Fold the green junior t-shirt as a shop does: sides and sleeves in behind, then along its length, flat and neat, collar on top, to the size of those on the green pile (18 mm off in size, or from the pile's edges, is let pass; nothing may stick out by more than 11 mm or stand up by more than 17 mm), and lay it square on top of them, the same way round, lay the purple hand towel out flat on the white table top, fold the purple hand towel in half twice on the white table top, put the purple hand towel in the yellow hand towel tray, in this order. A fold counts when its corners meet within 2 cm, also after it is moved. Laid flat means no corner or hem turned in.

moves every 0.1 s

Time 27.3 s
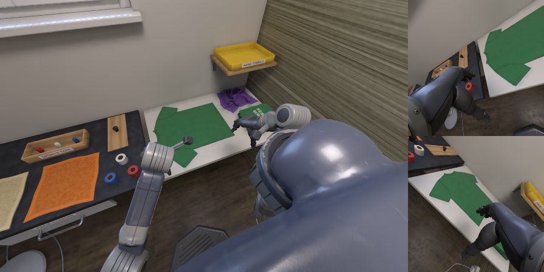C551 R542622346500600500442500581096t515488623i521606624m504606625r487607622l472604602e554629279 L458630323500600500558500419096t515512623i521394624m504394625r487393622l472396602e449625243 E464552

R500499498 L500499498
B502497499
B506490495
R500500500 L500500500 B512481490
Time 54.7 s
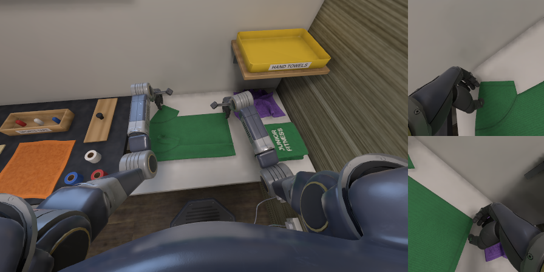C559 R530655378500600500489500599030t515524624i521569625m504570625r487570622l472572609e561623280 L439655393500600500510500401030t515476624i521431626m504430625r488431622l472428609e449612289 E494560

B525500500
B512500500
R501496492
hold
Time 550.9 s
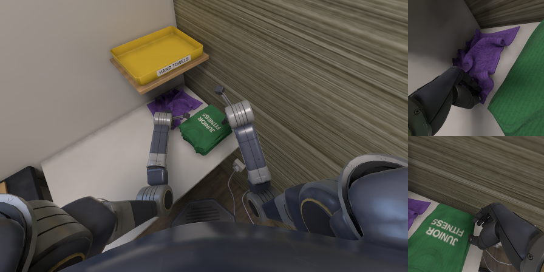C559 R526631349466592520575514565031t515524624i521570626m504570625r488571621l472573609e550629265 L454671371499600503526503403004t514467625i521447626m504448626r487453621l473451610e462624266 E494560

Lt506455477i498523488m501511493
Lt507452472i497527486m501514492
hold
Li497527486m501514492
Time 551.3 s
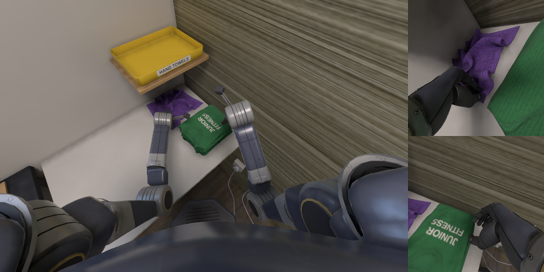C559 R526631349466592520575514565031t515524624i521570626m504570625r488571621l472573609e550629265 L454671371499600503526503403002t515464625i522448626m505447626r487452621l473451610e462624266 E494560

hold
hold
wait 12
L499497498
L499491497
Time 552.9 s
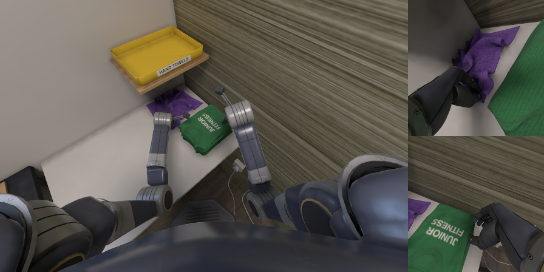C559 R526631349466592520575514565031t515524624i521570626m504570625r488571621l472573609e550629265 L454671370499600502526502403002t515464625i521448626m506446626r487452621l473451610e462624266 E494560

L498486498e505498502
L497483498e505497503
R500499498 L497484497500501500500e501498503
L496486496499503500500
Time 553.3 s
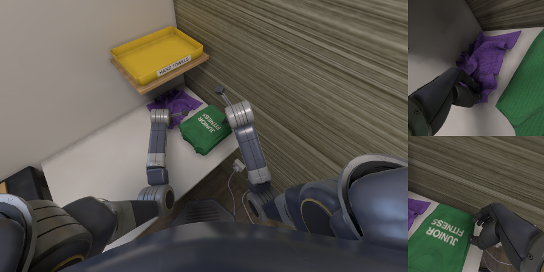C560 R526631349466592520575514565031t515524624i521570626m504570625r488571621l472573609e550629264 L453665370499600502525502403002t515464625i521448626m506446626r487452621l473451610e463624265 E494560

L493486496499506500500
L492487496500508499500
L490488493500509499500
L489488492499509500500
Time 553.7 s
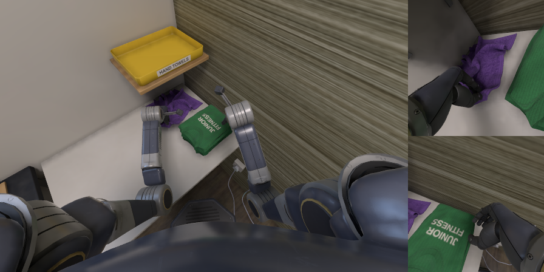C560 R526631349466592520575514565031t515524624i521570626m504570625r488571621l472573609e550629264 L450660368500600501514501401002t515464625i521447626m506446626r487452621l473451610e461624265 E494560

L487489491499510500500
L486490490500510500500
L485491489500510500500
L485492488499510500500
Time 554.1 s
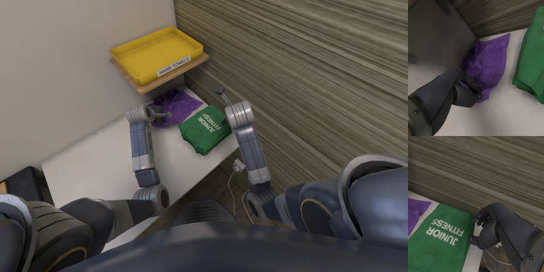C560 R526631349466592520575514565031t515524624i521570626m504570625r488571621l472573609e550629264 L444655364500600501499501400001t516463625i521447626m506446626r487453621l473451610e458625265 E494560

L485493487499510500500
L485494487500509500500
L485494487500508500500t506454472
L484494486500508500500
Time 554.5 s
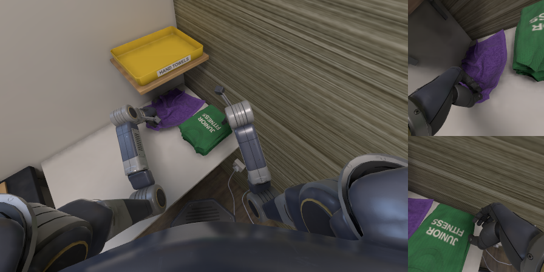C560 R526631349466592520575514565031t515524624i521570626m504570625r488571621l472573609e550629264 L437652358500600500485500401001t516463625i521447626m506446626r487453621l473451610e456626264 E494560

L484496486500508500500
L485496486500507500500
L486497487500507500500
L486497488500506500500
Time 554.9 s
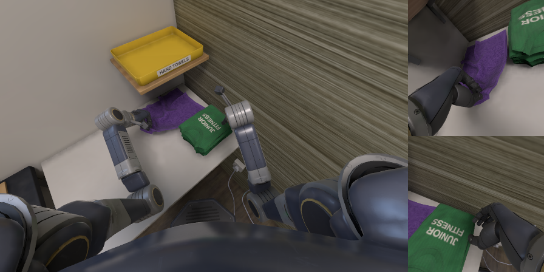C560 R526631349466592520575514565031t515524624i521570626m504570625r488571621l472573609e550629264 L430651353500600500474500404001t516463625i521447626m506446626r487453621l473451610e453626264 E494560

L488497489499505500500
L490498490499504500500
L495499494500503500500
hold
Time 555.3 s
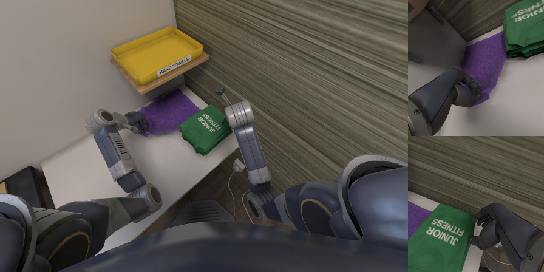C560 R526631349466592520575514565031t515524624i521570626m504570625r488571621l472573609e550629264 L426650349500600500468500405001t516463625i521447626m506447626r487453621l473451610e452626265 E494560

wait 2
L500499499
hold
B500500503
B499502512
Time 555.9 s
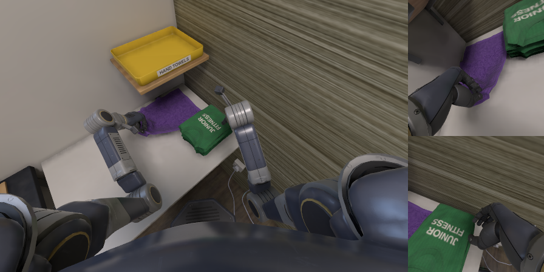C560 R526631349466592520575514565031t515524624i521570626m504570625r488571621l472573609e550629264 L426650349500600500468500405001t516463625i521447626m506447626r487453621l473451610e452626265 E494560

B497504526
B495506539
B494508550
B493510559
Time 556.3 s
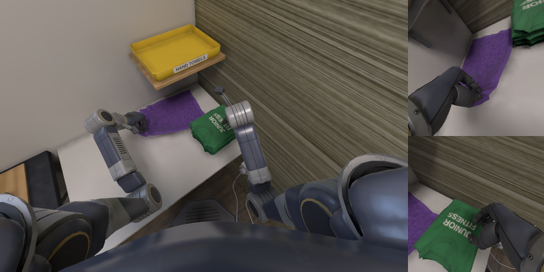C560 R526631349465592520575514565031t515524624i521570626m504570625r488571621l472573609e549629264 L426650349500600500468500405001t516463625i521447626m506446626r487453621l473451610e452626264 E494560

B491511566
B491511571
B491511573
B491511573
